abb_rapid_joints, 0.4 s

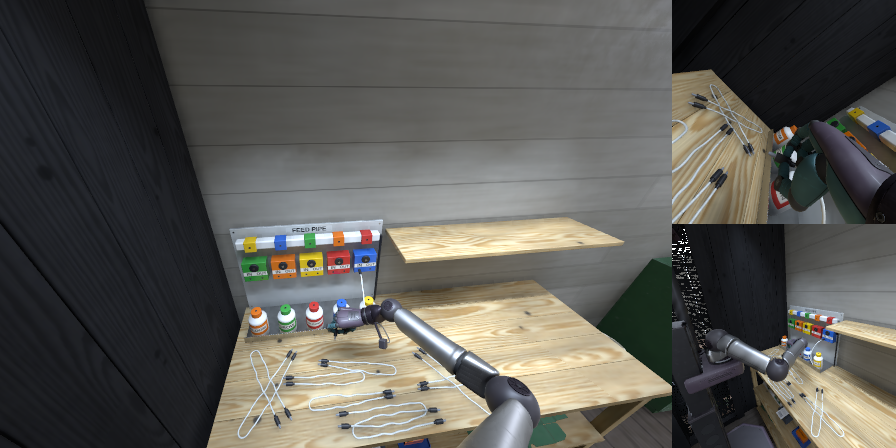R joints 59 106 87 87 -47 50 -88, 582 72 170, 26 41 -87, 0 90 43, 0, tips 18 38 105, 18 60 107, 6 45 62, -10 43 56, -22 42 51. Torso joints 835. Base. Camera 33 140 929, 87 -11 -47, -13 -99 0
MoveAbsJ [58.5,106.2,86.5,86.5,-46.7,50.2,-87.7], vmax, fine, tool0;
g_MoveTo 0.0;
Set_thumb [17.6,37.7,105.2];
Set_index [18.2,59.8,107.1];
Set_middle [6.2,44.6,62.4];
Set_ring [-10.0,43.3,55.6];
Set_little [-22.0,42.1,50.9];
Set_torso [834.9];
Set_base [0.0,0.0,0.0];

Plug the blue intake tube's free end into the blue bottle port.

MoveAbsJ [56.2,101.1,89.4,85.5,-53.0,45.4,-95.5], vmax, fine, tool0;
Set_thumb [20.1,55.8,93.3];
Set_index [22.2,41.1,95.5];
Set_middle [6.1,44.7,62.3];
Set_ring [-10.1,43.6,55.3];
Set_little [-21.6,42.1,51.1];
Set_base [0.1,0.1,0.0];
